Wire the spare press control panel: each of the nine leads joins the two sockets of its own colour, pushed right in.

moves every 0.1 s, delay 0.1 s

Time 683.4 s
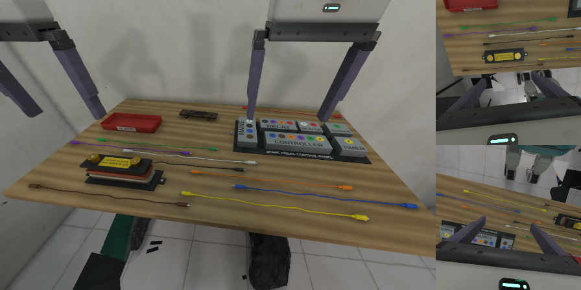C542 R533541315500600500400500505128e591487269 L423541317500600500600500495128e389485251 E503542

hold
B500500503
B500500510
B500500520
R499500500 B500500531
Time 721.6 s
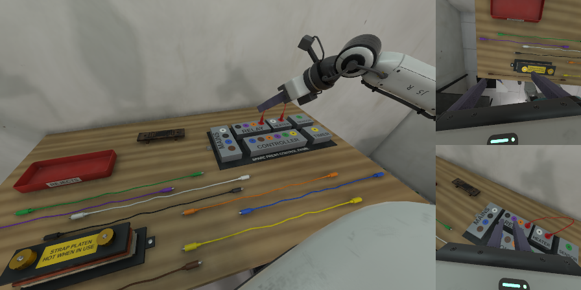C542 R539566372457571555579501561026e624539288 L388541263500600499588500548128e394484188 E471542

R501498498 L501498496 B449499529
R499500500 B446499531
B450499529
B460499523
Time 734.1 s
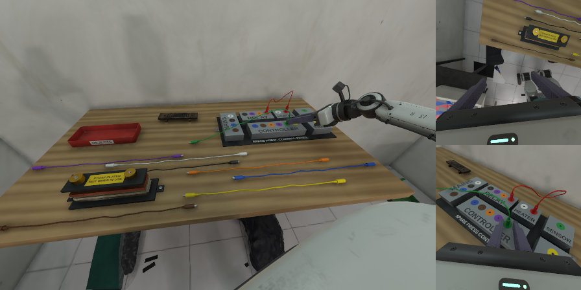C542 R582594396451560563580501560026e628542280 L388541263500600500588500548128e394485189 E471542

R494472485491506503500e502501494
R476483493487509504500
R467493497485510504500
R467497496485511504500
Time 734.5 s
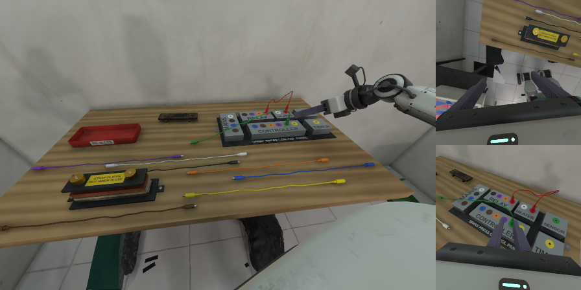C542 R580582390455566560585512551026e629542277 L388541263500600500588500548128e394485189 E471542

R468498496485511505500
R469499496485511505500
R469500496485511505500
R468500496485510505500
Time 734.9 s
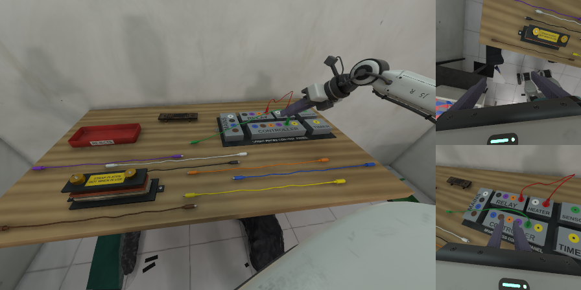C542 R566581388459576551591527532026e625539287 L388541263500600500588500548128e394485189 E471542

R469500496485510505500
R469500495486511504500
R469500495486511504500
R469500496485511505500
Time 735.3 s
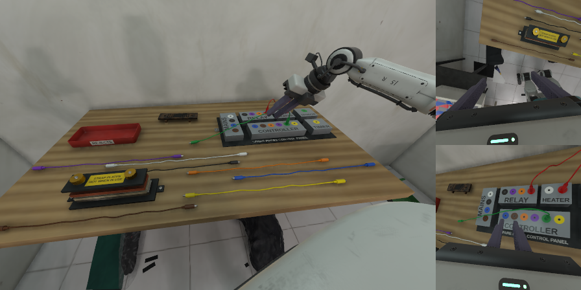C542 R552581386461584539592538510026e619537297 L388541263500600500588500548128e394485189 E471542

R469500496485510505500
R468500496486510504500
R469500496486511504500e478492521
R469500496485511505500e478491519
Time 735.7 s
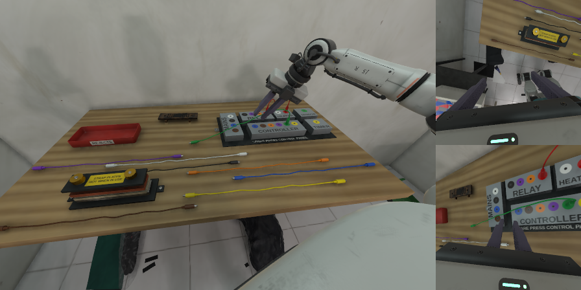C542 R538581384461588526589544486026e610535308 L388541263500600500588500548128e394485189 E471542

R469500496485511505500
R469500496486510504500
R469500495486510504500
R469500496486511505500
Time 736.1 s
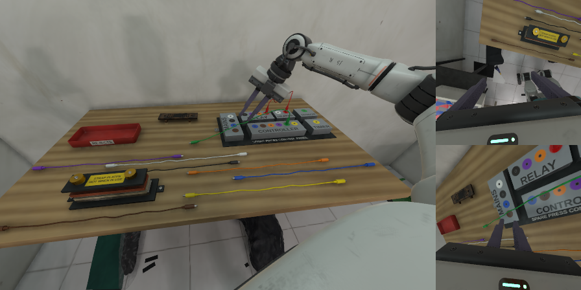C542 R524581382458590512582543461026e599532316 L388541263500600500588500548128e394485189 E471542

R469500496486511505500
R469500496486510505500
R469500496485510505500
R469500496485511504500
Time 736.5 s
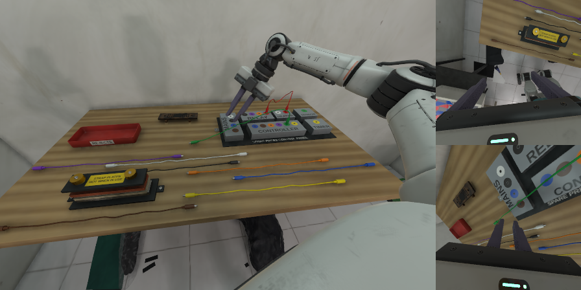C542 R511581380453588499570537440026e589531322 L388541263500600500588500548128e394485189 E471542

R469501496486511504500
R469502495486510505500
R469503496486510505500
R469505496486511504500
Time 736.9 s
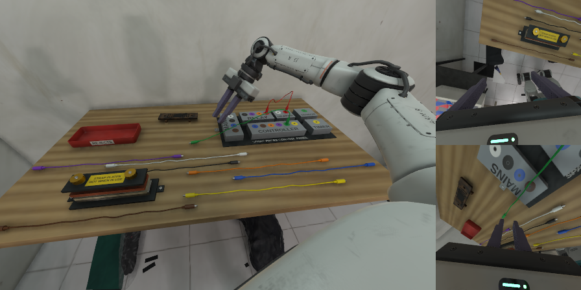C542 R497582378446583488557526422026e578533327 L388541263500600500588500548128e394485189 E471542

R470508496486511504500
R471512496486511505500
R471520496487510505500
R472527497488508504500
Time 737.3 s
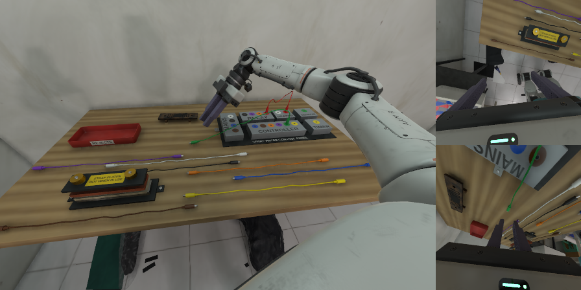C542 R483585376438576480542510410026e569537329 L388541263500600500588500548128e394485189 E471542

R479529497493505502500
R486526498497503501500
R494515499
hold
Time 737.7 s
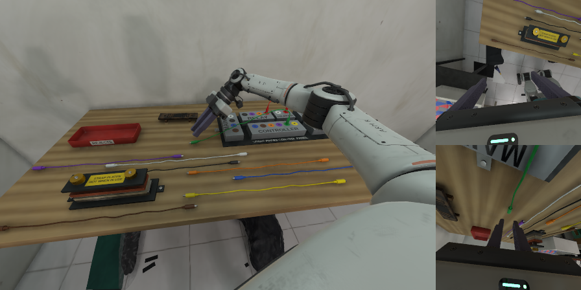C542 R474597375434571476533500406026e562544330 L388541263500600500588500548128e394485189 E471542

hold
hold
hold
R500511500501503500500
R500522500501505500500
